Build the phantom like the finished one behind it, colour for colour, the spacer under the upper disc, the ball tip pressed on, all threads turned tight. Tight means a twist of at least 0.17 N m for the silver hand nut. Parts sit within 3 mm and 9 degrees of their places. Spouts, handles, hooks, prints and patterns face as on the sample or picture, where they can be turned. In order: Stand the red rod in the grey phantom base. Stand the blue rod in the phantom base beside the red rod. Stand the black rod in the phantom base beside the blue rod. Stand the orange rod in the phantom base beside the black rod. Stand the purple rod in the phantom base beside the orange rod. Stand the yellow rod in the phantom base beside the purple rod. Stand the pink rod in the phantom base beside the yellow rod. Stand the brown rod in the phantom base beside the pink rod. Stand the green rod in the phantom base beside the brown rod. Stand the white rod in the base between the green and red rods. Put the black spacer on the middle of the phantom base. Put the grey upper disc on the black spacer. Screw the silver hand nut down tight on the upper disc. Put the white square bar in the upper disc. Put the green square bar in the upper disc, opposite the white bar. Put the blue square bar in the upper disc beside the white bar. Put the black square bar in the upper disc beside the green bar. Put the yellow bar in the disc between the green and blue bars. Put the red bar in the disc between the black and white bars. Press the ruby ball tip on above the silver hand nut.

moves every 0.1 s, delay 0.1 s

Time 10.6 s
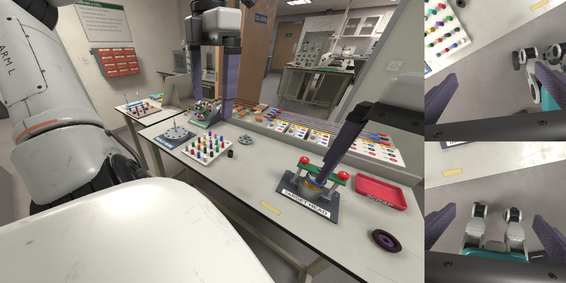C535 R559551276500600500551500414128e582496206 L500534335500600500551500414128e429486318 E559535

hold
B500500502
B500500506
B500500511
B501500517
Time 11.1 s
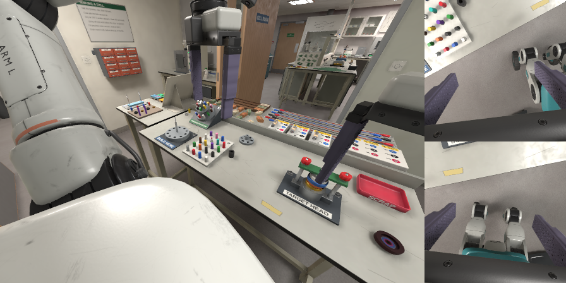C535 R559551276500600500551500414128e582496206 L500534335500600500551500414128e429486318 E559535

B501500522
B501500528
L499500500 B501500533
B501500538
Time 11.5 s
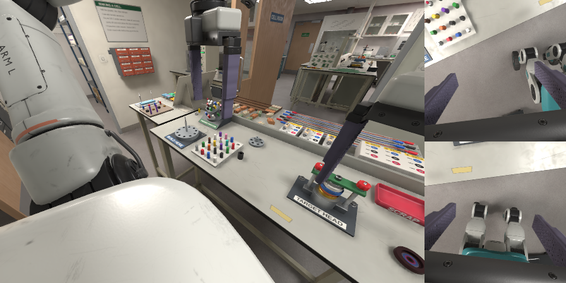C535 R559551276500600500551500414128e581496205 L500534335500600500551500414128e430486319 E559535

R499500501 B501500543
B501500548
B501500553
B501500557
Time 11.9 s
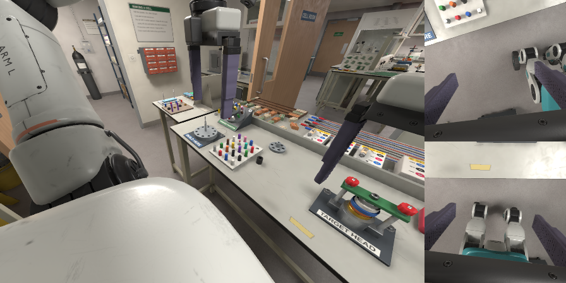C535 R558551277500600500551500414128e581496204 L499534335500600500551500414128e431486319 E559535

L499500500 B502500561
B502500564
B502500568
B502500571
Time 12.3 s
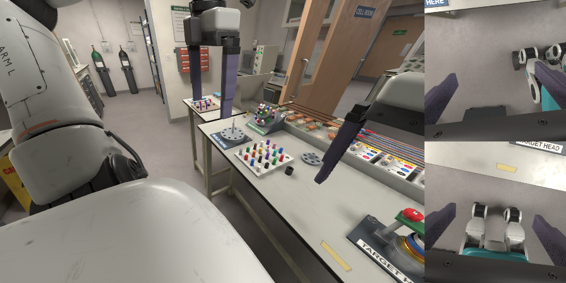C535 R558551277500600500551500414128e581496204 L499534335500600500551500414128e431486319 E559535

B502500574
B502501576
B502501578
B502500580
